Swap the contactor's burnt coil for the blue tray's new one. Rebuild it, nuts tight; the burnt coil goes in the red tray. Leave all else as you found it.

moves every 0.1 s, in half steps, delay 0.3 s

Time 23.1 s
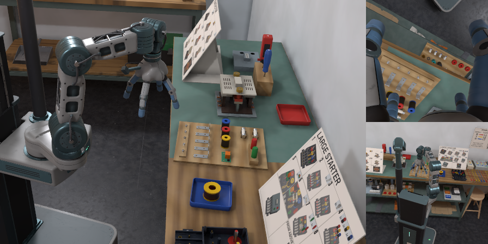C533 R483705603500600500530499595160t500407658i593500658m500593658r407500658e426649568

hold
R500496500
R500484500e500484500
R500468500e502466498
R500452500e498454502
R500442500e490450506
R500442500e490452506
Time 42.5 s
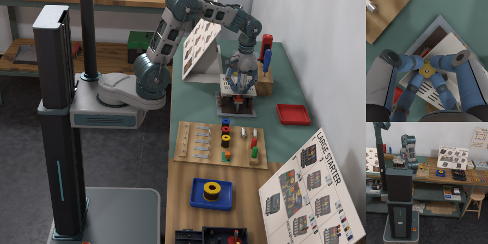C533 R569718655500600500493500600021t500480656i520500657m500520657r480500657e506628632

R500498500500388500500
R500498500502404499500
R500498500502432499500
R500498500500468500500
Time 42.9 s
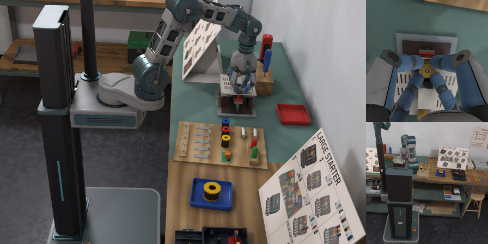C533 R569718655499600500419500558021t500480656i520500657m500520657r480500657e506629631

hold
hold
hold
hold
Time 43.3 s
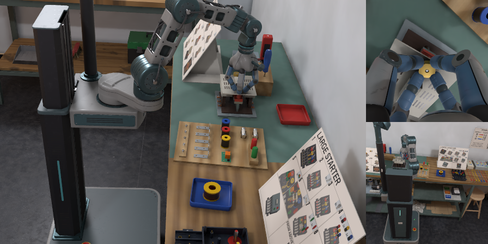C533 R569718655500600500402500522021t500480656i520500657m500520657r480500657e506629630

hold
R500496500
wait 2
R500496500500502500500t500505498i491500496m500491496r509500496e498504494
R500496500500506500500t500499500i499500500m500499500r499500500
R500496500500508500500t500498500i502500500m500502500r498500500
R500498500500512500500t500497500i503500500m500503500r497500500
R500498500500530500500m500502499
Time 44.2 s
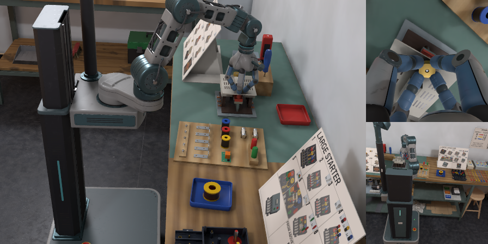C533 R569718655499600500403500523022t500480657i521500657m500520657r480500657e506629630

R500500500500554500500t500499500
R500502500500584500500i501500500m500502500r499500500
R500500500500608500500t500499500i501500500r499500500
R500498500498618501500i501500500r499500500
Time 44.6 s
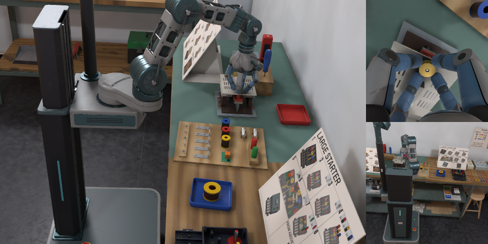C533 R570717655500600500406500535028t500476657i523500658m500523657r477500657e506630630

R500500500498620501500t500499501i501500500r499500500
R500502500498620501500
R500500500499622498500
R501500502497622499500m500502501
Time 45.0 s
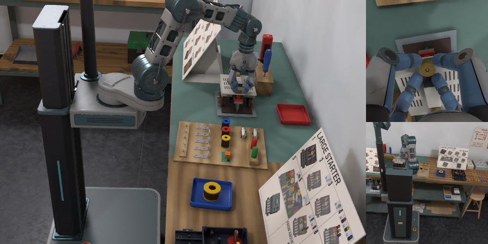C533 R570717655500600500452500588030t500476657i524500658m500525657r476500657e506629631

R501500502498620501500e501500502
R500500500500620500500
R498500497500620500500
R500500500500620500500
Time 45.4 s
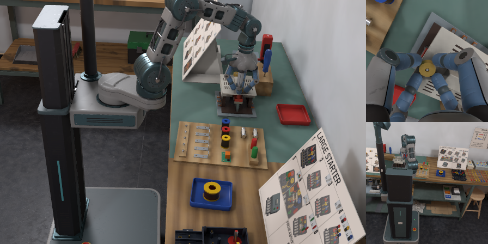C533 R570718655500600500537500593030t500475658i525500658m500524657r475500657e506628632

R501500502500620500500
R500500500500622500500
R498500501498622501500i502500501
R498500501498620501500i502500501
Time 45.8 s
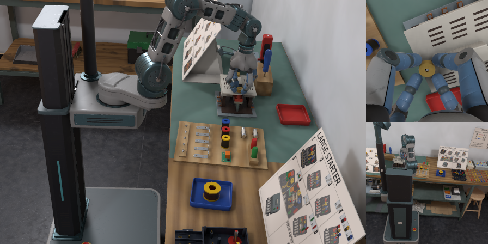C533 R570718655500600500595500531031t500475658i525500657m500525658r475500657e506627633

R500500500500620500500
R502500499499620498500i501500500e499498506
R500500500498620501500
R500500500498620501500
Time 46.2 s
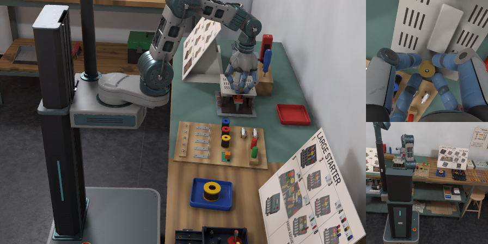C533 R569718655499600500584501446031t500475658i525500658m500525658r475500657e506626635

R500500500499622498500t500499500
R501500502499622498500
R500500500500618500500
R500500500498604501500t500498500
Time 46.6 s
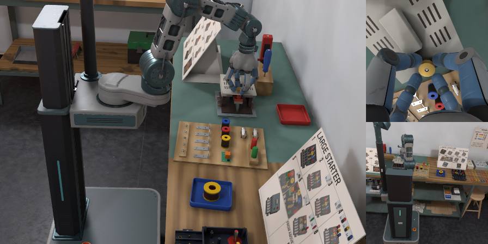C533 R569718655499600500513500401030t500476657i526500658m500525658r475500657e505626637

R498500501498584501500t500499500
R498500501500548500500
R500500500500516500500t500501500
hold
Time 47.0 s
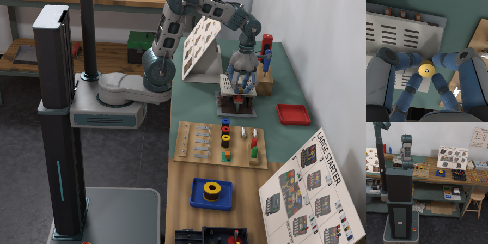C533 R570718655500600500435500424032t500474658i526500658m500525658r475500657e505625641

hold
hold
hold
Rt500505500i494500500m500494500r505500500
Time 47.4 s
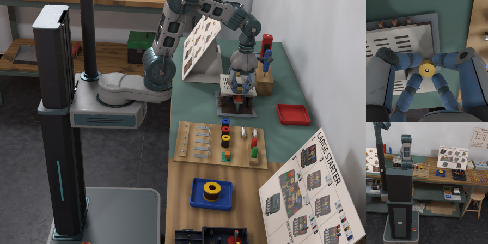C533 R569718655500600500420500440032t500475657i526500658m500525658r475500657e505625642

hold
Rt500505500i494500500m500494500r505500500
Rt500501500i498500499m500498499r501500500
Rt500505498i492500496m500491496r507500497
R500500500t500509495i485500492m500484492r514500493
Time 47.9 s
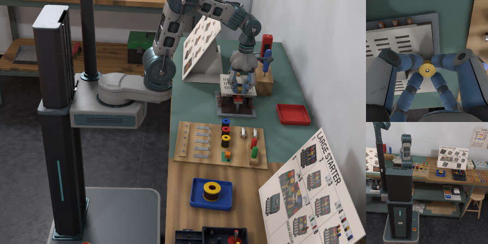C533 R570718655500600500420500439025t500478658i523500658m500523658r478500658e505625642

Rt500512494i480500490m500480490r519500490
hold
R500498500500484500500i482500491r517500491e501502490
R500498500500452500500
R500498500502420499500
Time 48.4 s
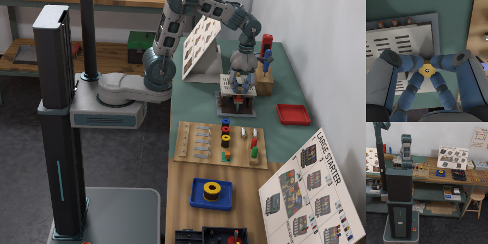C533 R570718655499600500420500439022t500480657i521500657m500521658r480500657e505625642

R500498500502396499500
R500498500502384499500
R500498500500380500500
R500498500500380500500
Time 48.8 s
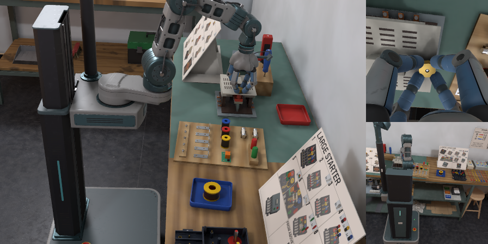C533 R569718655500600500443500418022t500480657i521500657m500521658r480500657e505625640

R502498499503380501500
R502498499503378501500
R500498500502378499500
R500498500500380500500
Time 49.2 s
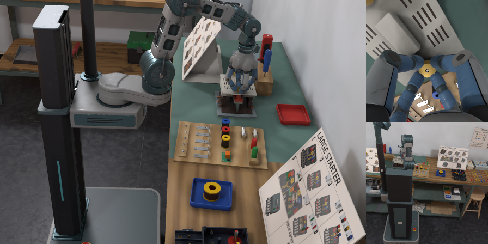C533 R569718655500600500525500403022t500480657i521500657m500521658r480500657e505626637

R501498502500380500500
R501498502501380502500
R500498500503378501500
R500498500501378502500
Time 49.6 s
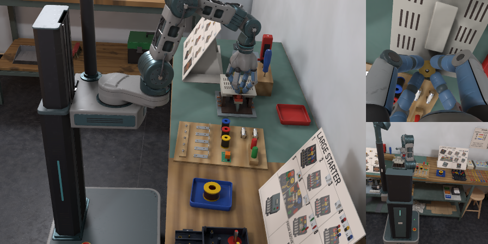C533 R569718655500600500591500457022t500480657i521500657m500521658r480500657e505626635

R501498502500380500500
R501498502500380500500e503508486
R500498500502380499500
R500498500503378501500
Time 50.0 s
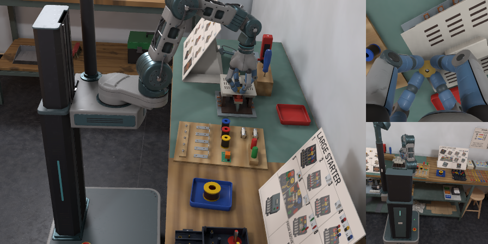C533 R569718655500600500590500543022t500480657i521500657m500521658r480500657e506627633

R500498500500378500500
R500498500500380500500
R500498500500380500500
R500498500500380500500
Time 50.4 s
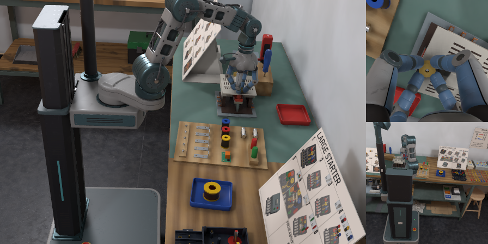C533 R569718655500600500525500597022t500480657i521500657m500520658r480500657e506628631

R500498500502380499500
R500498500503388501500
R500498500500404500500
R500498500500432500500
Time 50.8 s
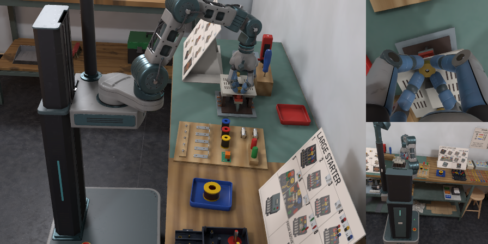C533 R570718655500600500442500581022t500480657i521500657m500520658r480500657e506629630

R500498500500468500500
hold
hold
R500498500500504500500t500508496i486500494m500486493r513500494
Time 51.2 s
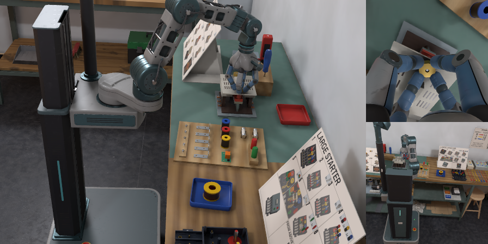C533 R570718655500600500403500526022t500480657i521500657m500520658r480500657e506629630

R500498500500506500500t500503499i495500498m500495498r504500498
R500498500500508500500t500499500i501500500m500501500r499500500
R500498500500512500500t500497500i503500500m500503500r497500500
R500500500500530500500t500497500i503500500m500503500r497500500
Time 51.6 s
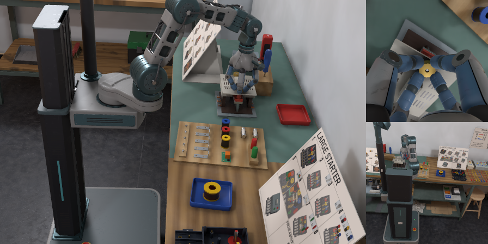C533 R570718655499600500403499523022t500480657i521500657m500521658r480500657e506630630

R500500500500554500500
R499500498500586500500t500498500m500502500
R500500500499608498500r499500500
R500500500497618499500r499500500
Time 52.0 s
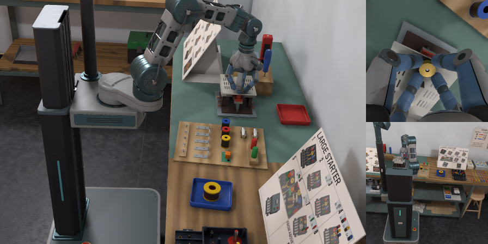C533 R570717655500600500406499535028t500477657i524500658m500524658r477500657e506629630

R500500500498620501500r499500500
R500500500500620500500e502500499
R500500500500620500500
R500500500500622500500i501500500
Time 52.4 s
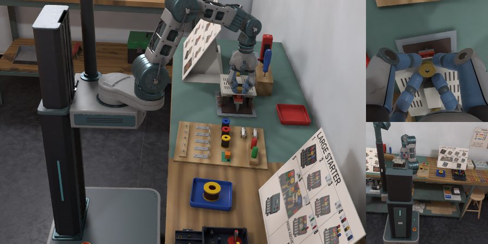C533 R570717655500600500452500588031t500475657i525500658m500525658r476500657e506628631

R501500502498622501500m500501500
R500500500498620501500
R499500498500620500500
R500500500500620500500
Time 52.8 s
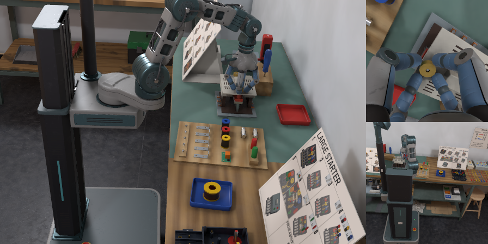C533 R570717655500600500537500593031t500475657i525500658m500525658r475500657e506628631

R500498500500620500500
R500500500498620501500
R500500500498622501500i501500500
R498500501500622500500e499500506
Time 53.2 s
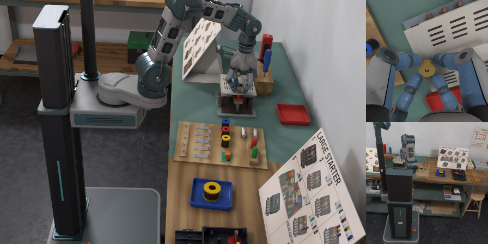C533 R570717655500600500595500531031t500475657i526500658m500526658r475500657e506627633

R500500500499620498500
R500500500499620498500
R501500502500620500500
R500500500498620501500
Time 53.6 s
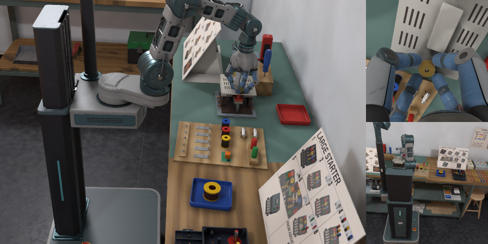C533 R570717655500600500584501446031t500475657i525500658m500526658r475500657e505626635

R499498498498620501500
R498500501500620500500e498498508
R501500502499618498500
R501500497498604501500
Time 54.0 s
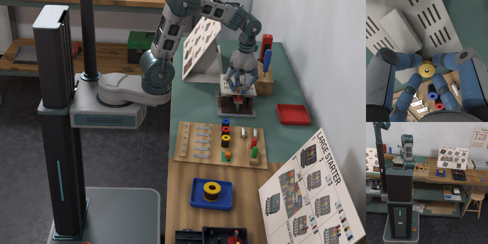C533 R570717655500600500513500401031t500475657i526500657m500526658r475500657e505626638

R498500501498584501500
R498500501500550500500
hold
hold
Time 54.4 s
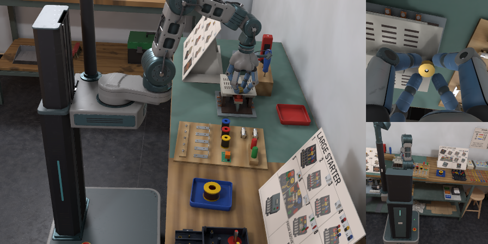C533 R570717655500600500435500424031t500475657i526500657m500526658r475500657e505625640

hold
Rt500504500i495500500m500495500r505500500
hold
Rt500504500i495500500m500495500
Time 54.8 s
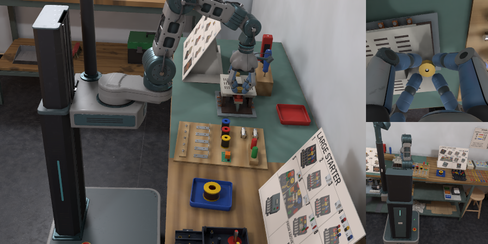C533 R569717655500600501420500440031t500475657i526500657m500526658r475500657e504625641

Rt500501500i499500500m500499500r501500500
Rt500504498i492500496m500492496r507500496
Rt500509496i485500493m500485493r514500493
R500500500500494500500t500511494i481500490m500481490r518500491
R500500500500468500500i482500491m500482491
R500500500500436500500
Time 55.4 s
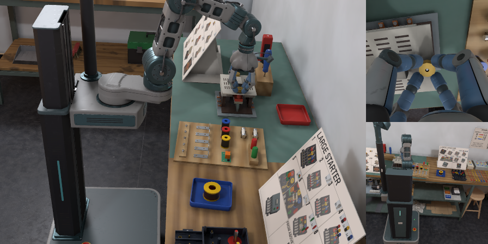C533 R569717655500600501420500440025t500478657i522500658m500522658r478500657e504625641

R500498500500408500500
R500498500502390499500
R500498500502380499500e503504479
R500498500502378499500
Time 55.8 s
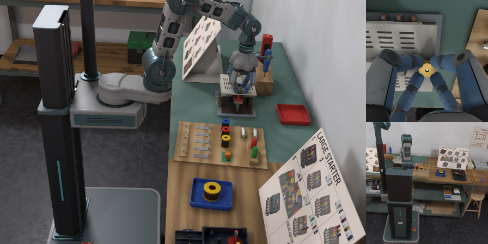C533 R569718655500600500436500423022t500479656i521500657m500521657r480500657e505625640

R502498499501380502500
R502498499501380502500
R500498500503380501500
R500498500502378499500
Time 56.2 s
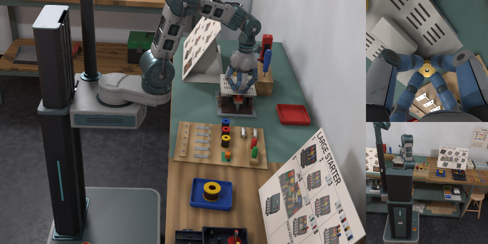C533 R569717655500600500515500401022t500479656i521500657m500521657r480500657e505626637

R500498500502378499500
R500498500501380502500
R500498500501380502500
R500498500500380500500
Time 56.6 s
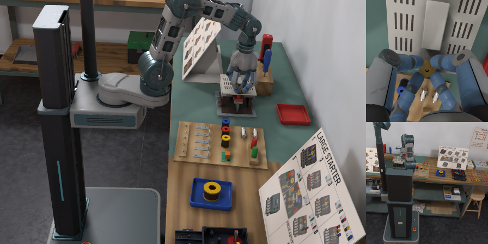C533 R569717655500600500585500448022t500479656i521500657m500521657r480500657e505626635

R500498500502380499500
R500498500501380502500
R500498500501378502500
R500498500500378500500
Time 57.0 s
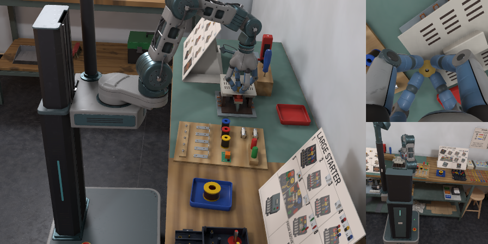C533 R569717655500600500595500532022t500479656i521500657m500521657r480500657e506627633

R500498500502380499500
R500498500500380500500
R500498500500378500500
R500498500500378500500
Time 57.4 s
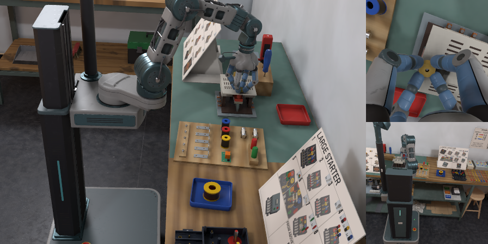C533 R570717655500600500535500594022t500479656i521500657m500521657r480500657e506628632

R500498500500380500500e501508490
R500498500500382500500
R500498500503396501500
R500498500503416501500
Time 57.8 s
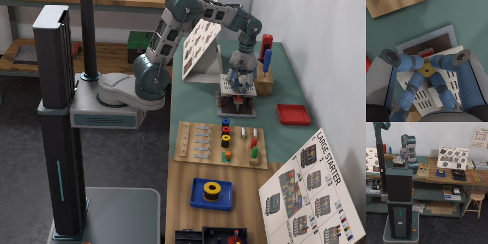C533 R570717655500600500450500587022t500479656i521500657m500521657r480500657e506628631

R500498500500452500500
R500498500499482498500
hold
hold
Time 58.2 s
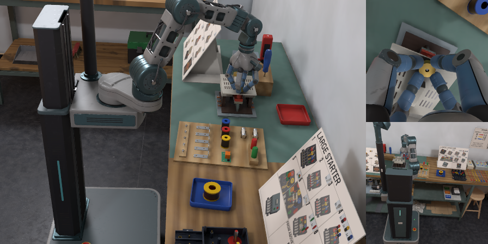C533 R569717655499600501405499530022t500479656i521500657m500521657r480500657e506630629

R502498499500504500500t500507497i486499493m500487493r512499494
R502498499500508500500t500502499i495500498m500495498r504500498
R500498500500508500500t500499500i501500500m500501500r499500500
R500500500500512500500t500497500i503500500m500502500r498500500
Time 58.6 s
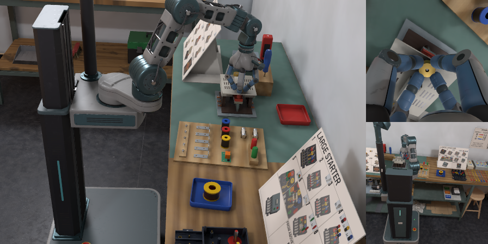C533 R569717655500600500402500522022t500479656i521500657m500521657r480500657e506630630

R500500500500530500500t500498500
R500500500500554500500
R500500500500584500500t500501500
R500500500498608501500t500501500i501500500m500502500r499500500
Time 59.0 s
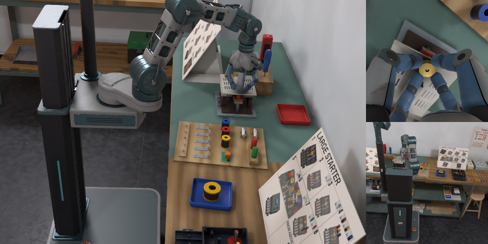C533 R570717655500600500404500528026t500477656i523500658m500523658r478500657e506630630

R500500500498618501500t500499500r498500500
R498500501498620501500
R497500499498622501500t500499501
R500500500499622498500t500499501
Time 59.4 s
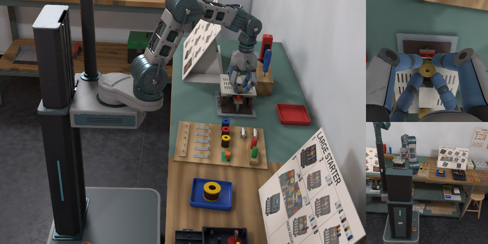C533 R570717655500600500434500575028t500477656i524500657m500524657r477500657e506629630

R500500500499620498500e498500501
R500500500500620500500
R501500497498620501500
R501500502498620501500r499500500
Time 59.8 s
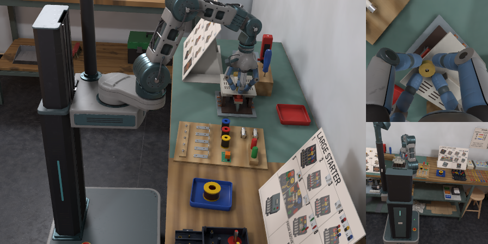C533 R569717655500600500516500599030t500476657i525500657m500525657r475500657e506628632

R499500503500620500500
R500498500500620500500t500499500
R499500498500622500500
R500500500500622500500i501500500
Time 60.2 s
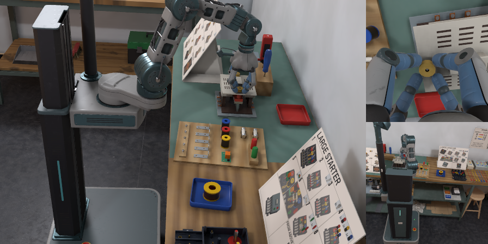C533 R570717655500600500586500551031t500475657i525500657m500525657r475500657e506627633

R500500500500620500500
R500500500498620501500e501498504
R500500500498620501500
R500500500497620499500
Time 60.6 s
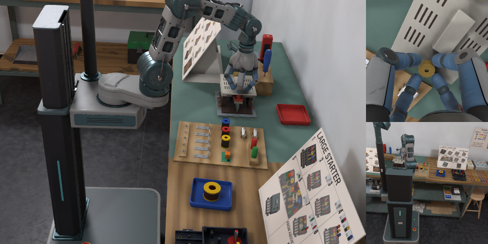C533 R570717655500600500594500466031t500474657i525500657m500525657r475500657e505626634

R500500500499620498500
R501500502500620500500
R500500500500620500500
R500500500498618501500
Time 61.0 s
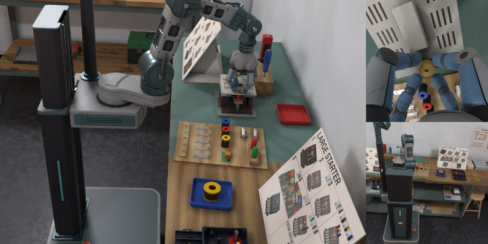C533 R570717655499600500534500406032t500474657i526500657m500525657r475500657e505626636

R498498501497604499500
R500500500497584499500
R500500500500550500500
hold
